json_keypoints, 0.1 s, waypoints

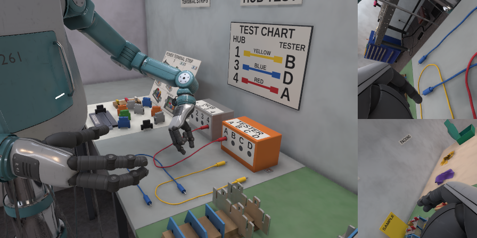R 408 -141 323, 53 84 -10, 83 -54 -10, 96, tips 15 -12 123, 21 106 124, 4 106 125. L 382 291 93, 40 -11 -91, 28 96 0, 20, tips 15 -23 124, 15 -71 126, 7 -44 74. Base. Camera 609 -445 512, -30 87 -38, 95 32 -2
{"right": {"points": [343.5, -241.4, 334.9, 359.2, -109.2, 328.4, 455.9, -172.2, 316.7], "thumb": [15.0, -12.0, 123.1], "index": [21.2, 105.6, 124.3], "middle": [4.0, 106.3, 125.3]}, "left": {"points": [333.6, 304.3, 201.7, 387.2, 309.6, 92.6, 376.0, 271.7, 92.4], "thumb": [15.1, -22.7, 124.4], "index": [15.4, -70.6, 125.8], "middle": [6.6, -43.8, 73.6]}, "base": [0.0, 0.0, 0.000]}

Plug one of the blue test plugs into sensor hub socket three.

{"right": {"points": [343.5, -241.6, 334.7, 359.2, -109.4, 328.2, 456.0, -172.4, 316.5]}, "left": {"points": [342.0, 266.3, 187.0, 395.5, 258.8, 78.0, 375.6, 224.5, 77.9], "thumb": [15.0, -22.0, 124.6], "index": [15.0, -70.6, 125.9], "middle": [6.6, -43.9, 73.8]}, "base": [0.1, 0.1, 0.000]}
